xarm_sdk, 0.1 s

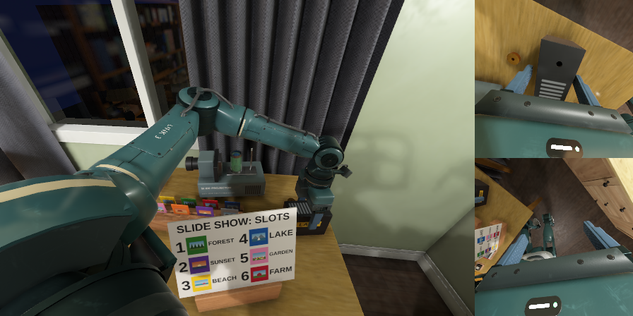R 353 -264 415, 0 0 -100, 0 -100 0, 110. L 494 137 73, 1 0 -100, -72 -69 0, 80. Base. Head 41 34. Camera 96 58 504, 62 54 -56, 66 -75 0
right.set_servo_cartesian([353.4, -263.6, 414.8, 180.0, -0.1, 0.0])
right.set_gripper_position(850)
left.set_servo_cartesian([493.9, 136.9, 72.6, -179.7, -0.2, -46.2])
left.set_gripper_position(616)
base.move(0.0, 0.0, 0.0)
head.move(41.1, 34.3)

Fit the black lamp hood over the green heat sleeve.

right.set_servo_cartesian([353.4, -263.7, 414.7, 180.0, -0.1, 0.0])
left.set_servo_cartesian([494.2, 137.0, 69.9, -179.6, -0.3, -46.1])
base.move(0.1, 0.0, 0.0)
